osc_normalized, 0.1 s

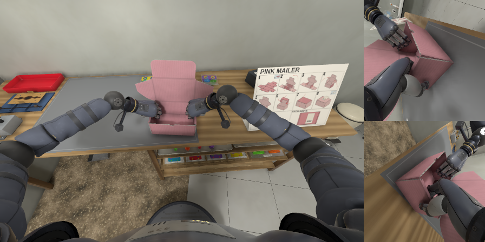R 556 -81 66, 46 -5 -89, -9 99 -10, 4, tips 15 39 124, 21 59 125, 4 56 124, -12 54 120, -28 57 110. L 578 132 43, 47 -5 -88, 10 100 0, 4, tips 15 -41 122, 20 -61 124, 4 -60 125, -12 -61 121, -28 -61 109. Base. Head -2 52. Camera 124 -2 579, 62 -2 -79, -3 -100 0

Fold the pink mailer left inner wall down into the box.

[0.000, 0.000, 0.000, 0.000, 0.000, 0.000, 1.00, 0.000, -0.015, 0.007, 0.001, 0.012, 0.003, 0.001, 0.009, 0.004, 0.000, 0.000, 0.000, 0.000, 0.000, 0.000, 0.000, 0.001, -0.032, 0.005, -0.003, -0.003, 1.00, -0.002, 0.014, 0.007, -0.002, -0.007, 0.003, -0.001, -0.006, 0.000, 0.000, 0.000, 0.000, 0.000, 0.000, 0.000, 0.000, 0.000, 0.000, 0.000, 0.000]
